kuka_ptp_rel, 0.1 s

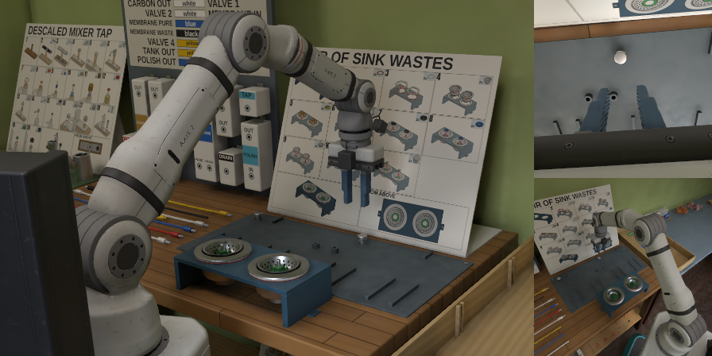R joints 26 43 76 0 61 -3, 636 -283 110, 0 0 -100, -40 -92 0, 32. Torso joints 512. Camera -828 -525 618, 92 27 -29, 27 -96 -5

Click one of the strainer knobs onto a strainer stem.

PTP_REL {A1 -0.07, A2 1.33, A3 -0.67, A4 0.00, A5 -0.69, A6 0.07}
